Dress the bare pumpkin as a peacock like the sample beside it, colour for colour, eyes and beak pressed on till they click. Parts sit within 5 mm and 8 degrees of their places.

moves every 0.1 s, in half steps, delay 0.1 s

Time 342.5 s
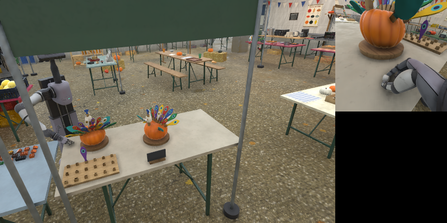C525 R281729600542575552578500437007t513525604i513551606m506537562r492534555e191651613

Rt500499500i500498499
Rt500504499i501495498m500500499
Rt501509498i502492497m500500497r500500497
hold
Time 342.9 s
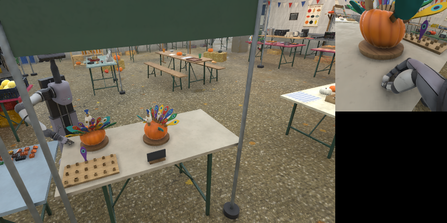C525 R281729600542575552578500437006t512525604i514549605m506537561r492534554e191651613

Rt501509498i501492498m500500497
Rt501509497i501491497m500500497r500500498
Rr500500498
Rm500500497r500500498
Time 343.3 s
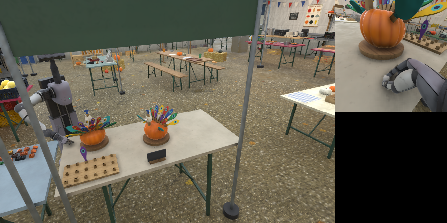C525 R281729600542575552578500437005t513526604i514549605m506537557r492534551e191651613

Rr500500498
R501496503t501510498m500500498r500501498
R501490503496502502500m500500498r500501498
R501482503494502506500
R502482504485500512500
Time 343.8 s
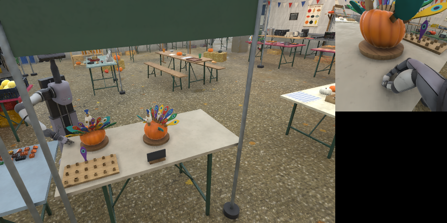C525 R281729600542575551577500436005t513526604i514549605m506537554r492535548e191649613

R506486506477500518500m500501499r500501499
R508490510466498528500
R508492510456500536500
R506492509447500542500
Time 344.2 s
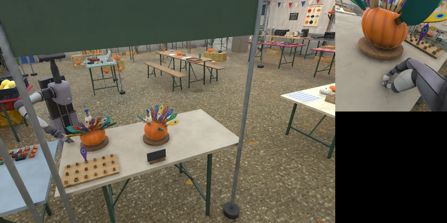C525 R281727601534584542577500437005t513526604i514549605m506538553r492536547e194642613

R506494509443500545500e622396532
R507494507442500546500e640404551
R506496509441500548500e654418571
R506496509441500548500e663436591
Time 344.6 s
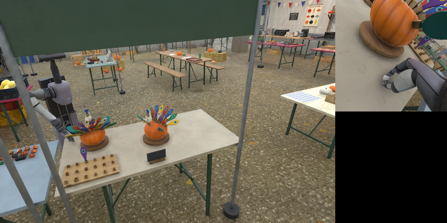C525 R282727601511599512578499437005t513526604i514549605m506538553r492536547e213625617

R508498510441500548500e663458608
R510498511441500548500e658484624
R509502513442500546500
R509502513446500544500
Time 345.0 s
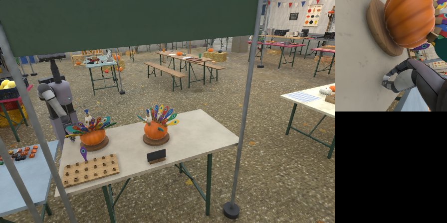C525 R282726601479594473578500437005t513526604i514549605m506538553r492536547e247617640

R509502513451500540500e586538592
R507504511461500532500e552540552
R504506509470500526500e526536519
R501510506479500518500e513532501
